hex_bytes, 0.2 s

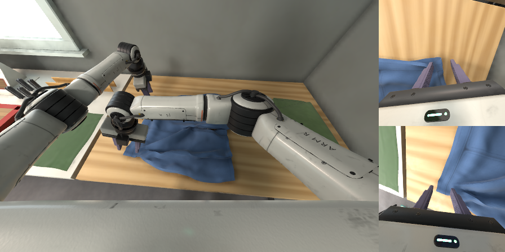R -249 477 222, -32 95 1, 95 32 -4, 56. L -218 480 542, 1 98 21, -13 -21 97, 56. Base. Head 0 55. Camera 1324, 0 82 57, 100 0 0

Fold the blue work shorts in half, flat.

8037BA71F7FF8097CD8C180184371C80680C8048C2800800800800800
